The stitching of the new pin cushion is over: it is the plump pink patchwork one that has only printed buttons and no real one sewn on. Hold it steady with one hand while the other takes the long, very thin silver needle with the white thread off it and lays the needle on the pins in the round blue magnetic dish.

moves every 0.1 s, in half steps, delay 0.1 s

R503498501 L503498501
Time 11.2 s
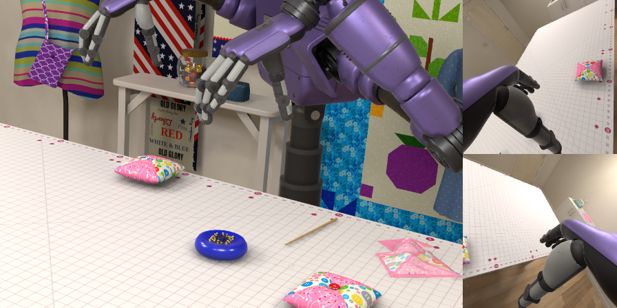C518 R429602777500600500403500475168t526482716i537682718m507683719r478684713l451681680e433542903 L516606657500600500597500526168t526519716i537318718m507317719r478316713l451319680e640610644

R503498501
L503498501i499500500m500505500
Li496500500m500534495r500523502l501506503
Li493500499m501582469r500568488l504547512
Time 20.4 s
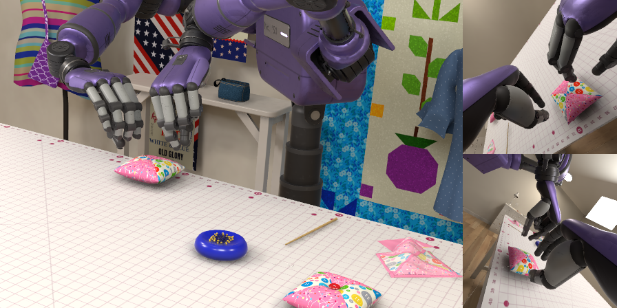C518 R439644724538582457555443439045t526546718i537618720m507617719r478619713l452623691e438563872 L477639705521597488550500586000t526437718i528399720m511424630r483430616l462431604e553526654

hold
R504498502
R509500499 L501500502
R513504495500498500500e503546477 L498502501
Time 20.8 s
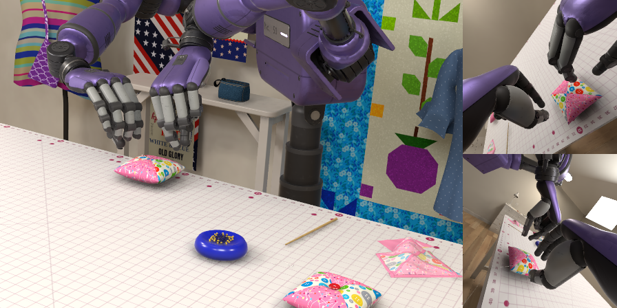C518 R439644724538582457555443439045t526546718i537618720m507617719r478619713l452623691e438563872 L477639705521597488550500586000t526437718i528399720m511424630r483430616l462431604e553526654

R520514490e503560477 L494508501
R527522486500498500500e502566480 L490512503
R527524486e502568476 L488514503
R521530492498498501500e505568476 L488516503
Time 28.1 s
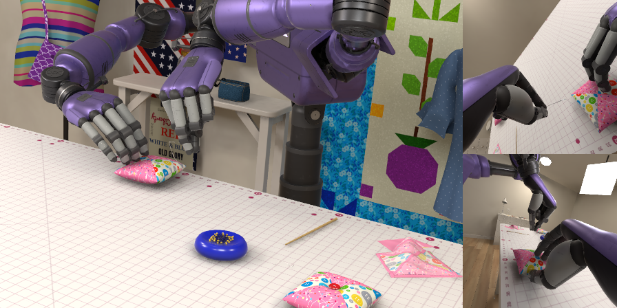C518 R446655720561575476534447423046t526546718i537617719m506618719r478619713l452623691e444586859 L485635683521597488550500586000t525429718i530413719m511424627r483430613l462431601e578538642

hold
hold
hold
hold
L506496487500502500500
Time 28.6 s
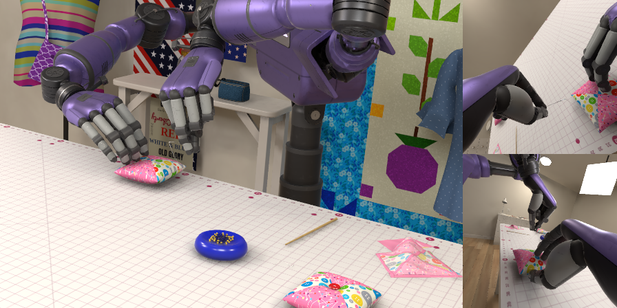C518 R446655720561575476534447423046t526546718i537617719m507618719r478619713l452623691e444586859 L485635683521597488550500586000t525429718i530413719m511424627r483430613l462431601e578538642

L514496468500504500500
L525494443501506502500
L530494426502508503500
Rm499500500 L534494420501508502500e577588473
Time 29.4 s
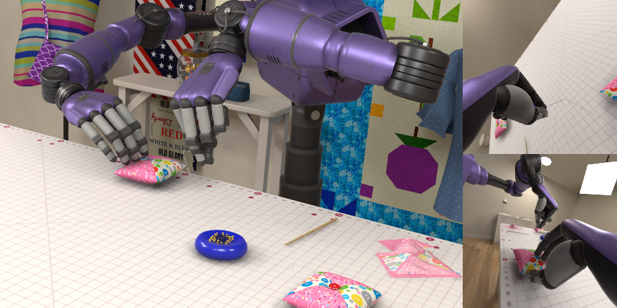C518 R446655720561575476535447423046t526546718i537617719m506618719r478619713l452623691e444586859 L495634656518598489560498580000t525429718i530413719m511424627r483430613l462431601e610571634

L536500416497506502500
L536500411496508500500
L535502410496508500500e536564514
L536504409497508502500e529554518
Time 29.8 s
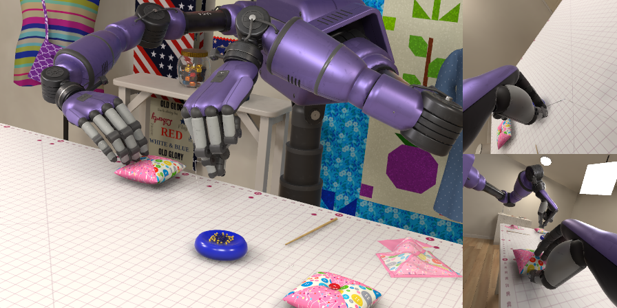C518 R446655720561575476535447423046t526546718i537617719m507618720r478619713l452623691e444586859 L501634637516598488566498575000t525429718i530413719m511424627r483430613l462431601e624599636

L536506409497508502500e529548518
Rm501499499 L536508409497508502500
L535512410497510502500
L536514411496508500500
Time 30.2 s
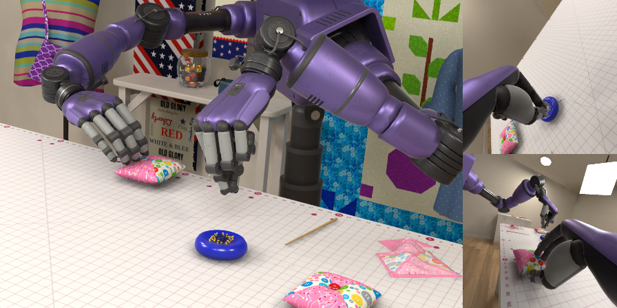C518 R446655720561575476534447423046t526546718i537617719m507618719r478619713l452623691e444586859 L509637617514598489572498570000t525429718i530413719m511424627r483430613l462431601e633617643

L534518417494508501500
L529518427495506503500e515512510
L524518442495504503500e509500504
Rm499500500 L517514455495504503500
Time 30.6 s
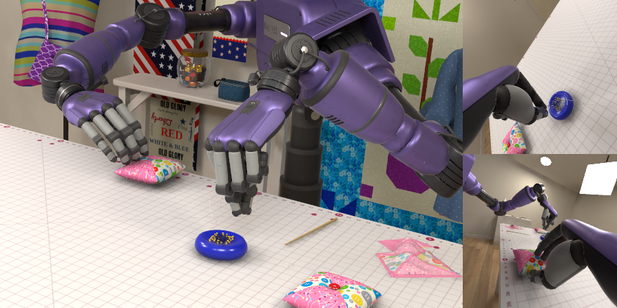C518 R446655720561575476534447423046t526546718i537617719m508618719r478619713l452623691e444586859 L515641600512599488576498565000t525429718i530413719m511424627r483430613l462431601e638627648

L513510471
Rm499501501 L509504483496500500500
hold
hold
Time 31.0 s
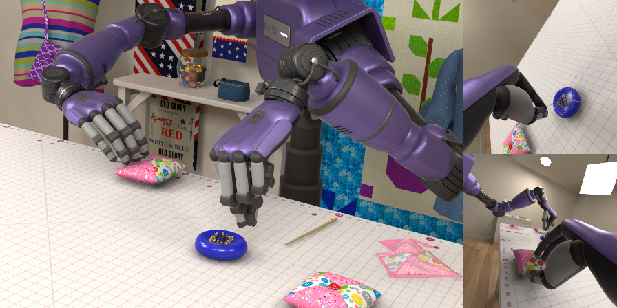C518 R446655720561575476534447423046t526546718i537617719m507618719r478619713l452623691e444586859 L518644594512599487578499563000t525429718i530413719m511424627r483430613l462431601e640630650

L501498502
hold
Rm501500500 L500500500
Rm501499500 L496504500
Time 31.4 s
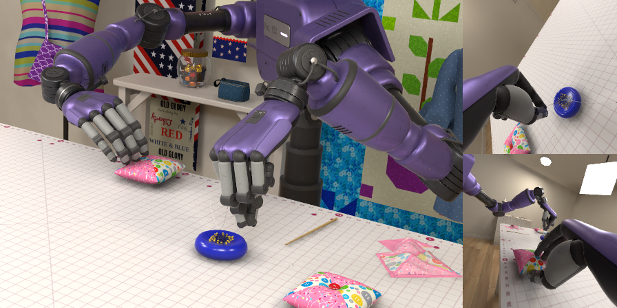C518 R446655720561575476534447423046t526546718i537617719m506619720r478619713l452623691e444586859 L517644594512598486577500563000t525429718i530413719m511424627r483430613l462431601e640630650

L490512499
L486524499
L483530499
L488530500
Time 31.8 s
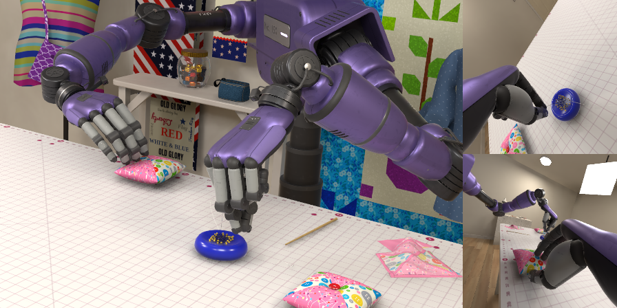C518 R446655720561575476534447423046t526546718i537617719m507618719r478619713l452623691e444586859 L514648593512598487577499564000t525429718i530413719m511424627r483430613l462431601e640629650

L493524500
L498520501
L501516502
Rm499500500 L501510502
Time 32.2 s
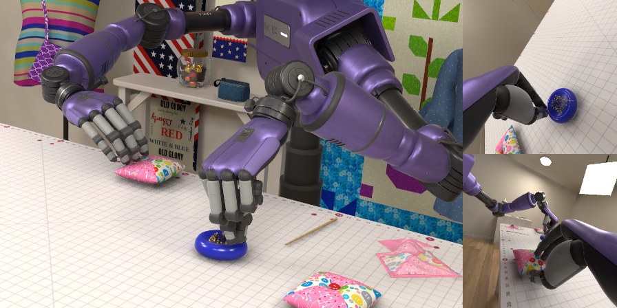C518 R446655720561575476534447423046t526546718i537617719m507618719r478619713l452623691e444586859 L513654593512598486577499563000t525429718i530413719m511424627r483430613l462431601e640630650

L501504502
hold
hold
hold
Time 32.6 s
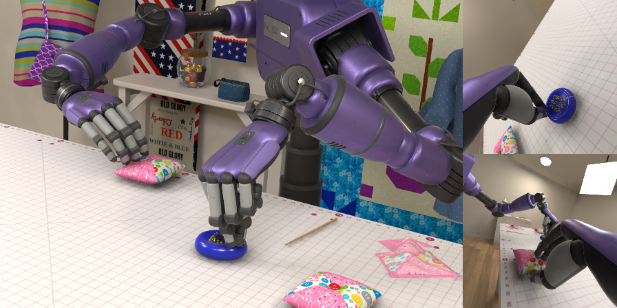C518 R446655720561575476534447423046t526546718i537617719m506618719r478619713l452623691e444586859 L512655593512598486577500563000t525429718i530413719m511424627r483430613l462431601e641631651

hold
hold
Rm501500500
hold
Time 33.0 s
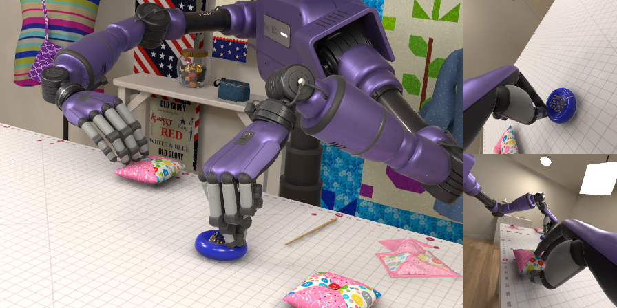C518 R446655720561575476534447423046t526546718i537617719m507618719r478619713l452623691e444586859 L512655593512598486577500563000t525429718i530413719m511424627r483430613l462431601e641631651

hold
hold
hold
hold
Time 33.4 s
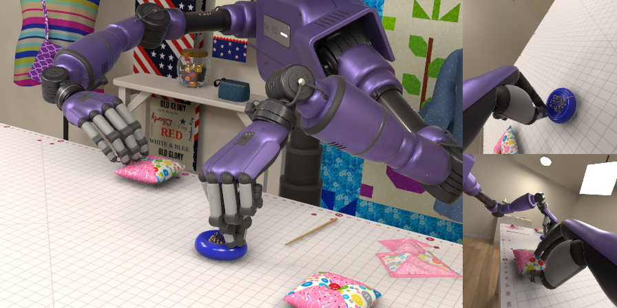C518 R446655720561575476534447423046t526546718i537617719m507618719r478619713l452623691e444586859 L512655593512598486577500563000t525429718i530413719m511424627r483430613l462431601e641631651

Lt501498500i500499500
Lt500501500
Rm499500500 Lt500501500i500498501
Lt500502499i499495501
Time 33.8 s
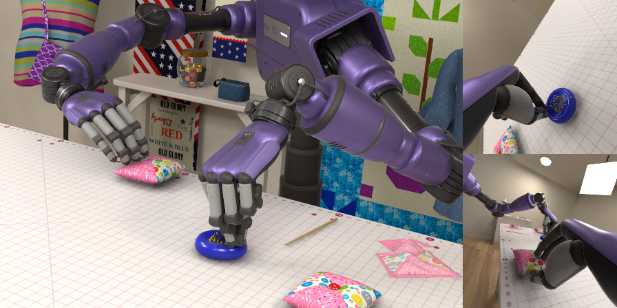C518 R446655720561575476534447423046t526546718i537617719m507618719r478619713l452623691e444586859 L512655593512598486577500563000t525432719i530415718m511424627r483430613l462431601e641631651

Lt501503499i499493501
Lt501511499i498484502m500500502r500500501l500500501
Lt501507500i498483502r500500502l501500502
Li499491500m500500502l501500502
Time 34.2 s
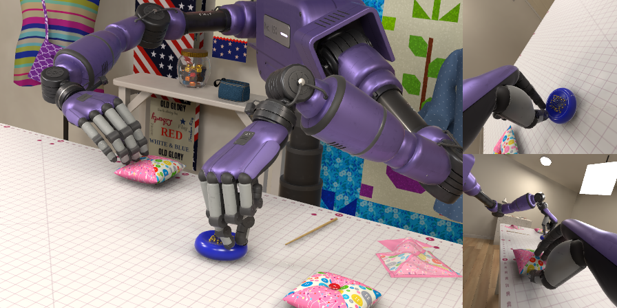C518 R446655720561575476534447423046t526546718i537617719m507618719r478619713l452623691e444586859 L512655593512598486577500563000t526438717i528402720m511424628r483430613l462431602e641631651

Lt500499500m500500501r500500502l501500502
Lm500500501
R505494504m501500500
R505488504500502500500
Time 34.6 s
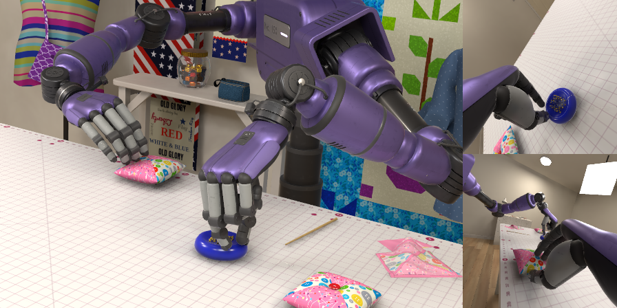C518 R446655720561575476534447423046t526546718i537617719m507618719r478619713l452623691e444586859 L512655593512598486577500563003t526439718i528398720m511424630r483430615l463431604e641631651

R502478503500506500500 L503496501
R497466507500510500500 L503490501
R487450513498512501500e482488529 L504478500
R475438520498514501500e478480541 L507464496e485464479
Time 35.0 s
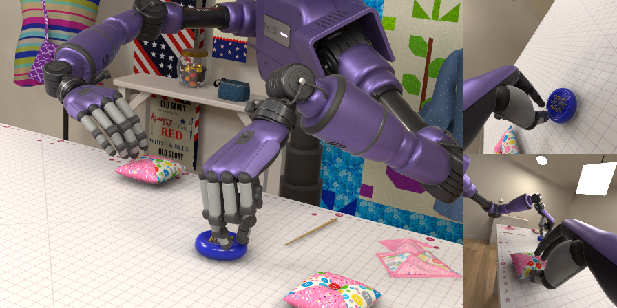C518 R446651720560575474531447421046t526546718i537617719m507618719r478619713l452623691e441581864 L513655593512598486577500563002t526439718i528397720m511424630r483430616l463431604e640631651

R461438525500516500500e478482546 L510450494e484460477
R456442528499518498500 L514440489e480458475
R453452530497518499500 L520438483e478460476
R449458532497516499500 L525438480e481458476
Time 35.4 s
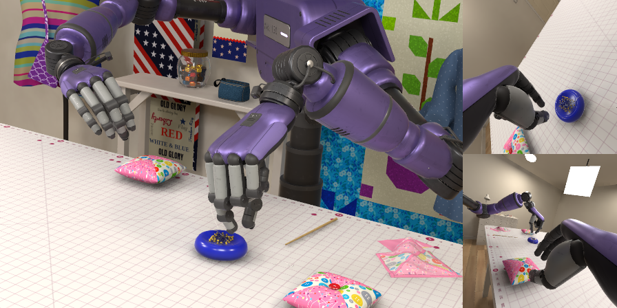C518 R438639724556576467522448417046t526546718i537617719m507618719r478619713l452623691e434570878 L515645591511598486577500563002t526439718i528397720m511424630r483430616l463431604e639628649

R453464530499512498500 L528444481
R460474524499510498500e499498505 L528454481e484468481
R474484515500508500500e504494491 L523468484
R486488511500504500500e506504483 L516480488
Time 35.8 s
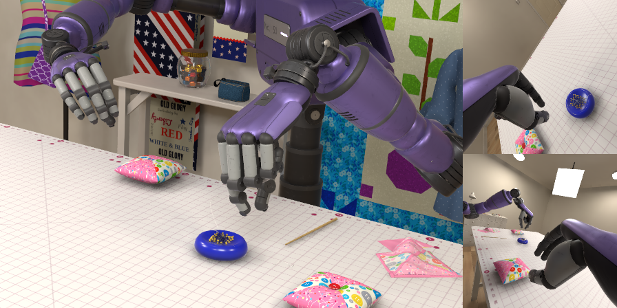C518 R425631730552575459511447416046t526546718i537617719m507618719r478619713l452623691e431563889 L521632586510599486577501563002t526439718i528397720m511424630r483430616l463431604e638626648

R494494506e508514474 L509486495499500498500
R499500503e505524474
hold
hold
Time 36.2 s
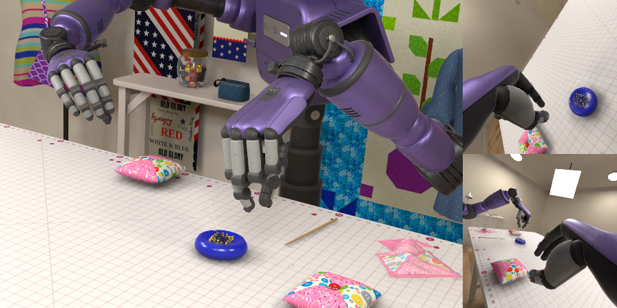C518 R424630731552575458510447416046t526546718i537617719m507618719r478619713l452623691e432559890 L522630585511598486578500563002t526439718i528397720m511424630r483430616l463431604e638625647

hold
hold
hold
hold
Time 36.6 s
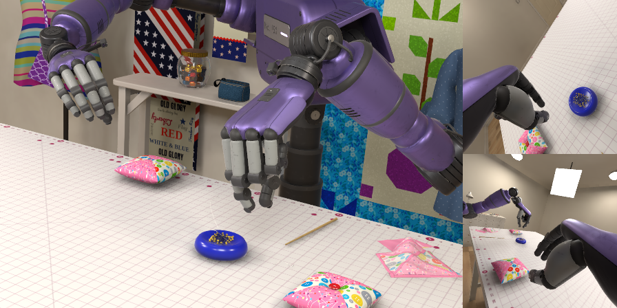C518 R424630731551575459510447416046t526546718i537617719m507618719r478619713l452623691e432559890 L522630585511598486577500563002t526439718i528397720m511424630r483430616l463431604e638625647

hold
hold
hold
hold
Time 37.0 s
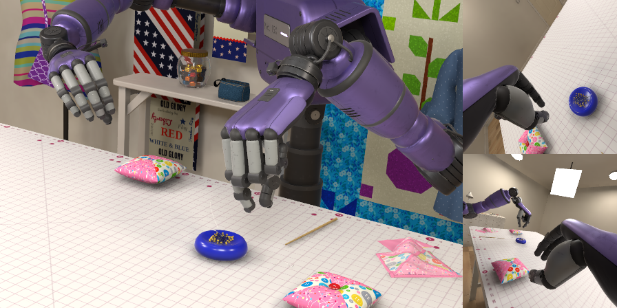C518 R424630731551575459510447416046t526546718i537617719m507618719r478619713l452623691e432559890 L522630585511598486577500563002t526439718i528397720m511424630r483430616l463431604e638625647

hold
hold
hold
hold
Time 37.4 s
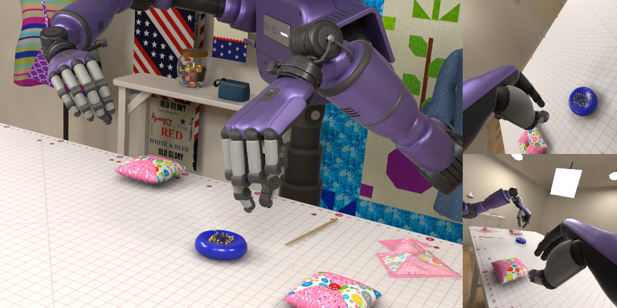C518 R424630731551575459510447416046t526546718i537617719m507618719r478619713l452623691e432559890 L522630585511598486577500563002t526439718i528397720m511424630r483430616l463431604e638625647

hold
hold
hold
hold
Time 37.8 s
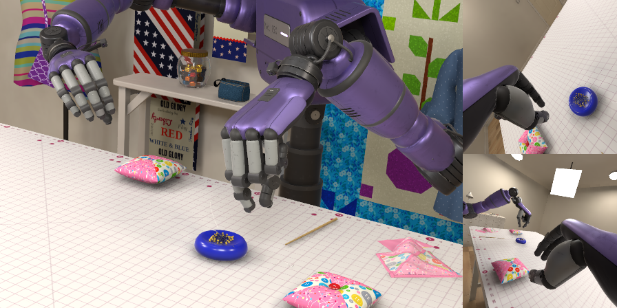C518 R424630731551575459510447416046t526546718i537617719m507618719r478619713l452623691e432559890 L522630585511598486577500563002t526439718i528397720m511424630r483430616l463431604e638625647

hold
hold
hold
hold
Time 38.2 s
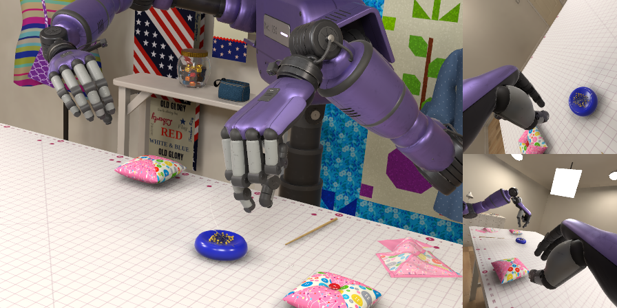C518 R424630731551575459510447416046t526546718i537617719m507618719r478619713l452623691e432559890 L522630585511598486577500563002t526439718i528397720m511424630r483430616l463431604e638625647

hold
hold
hold
hold
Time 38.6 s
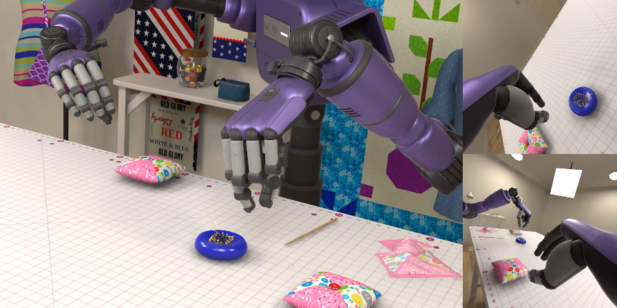C518 R424630731551575459510447416046t526546718i537617719m507618719r478619713l452623691e432559890 L522630585511598486577500563002t526439718i528397720m511424630r483430616l463431604e638625647

hold
hold
hold
hold
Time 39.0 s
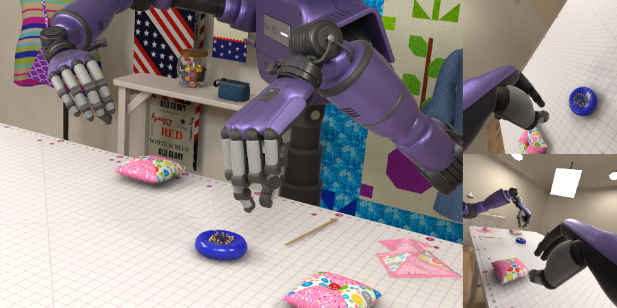C518 R424630731551575459510447416046t526546718i537617719m507618719r478619713l452623691e432559890 L522630585511598486577500563002t526439718i528397720m511424630r483430616l463431604e638625647

done
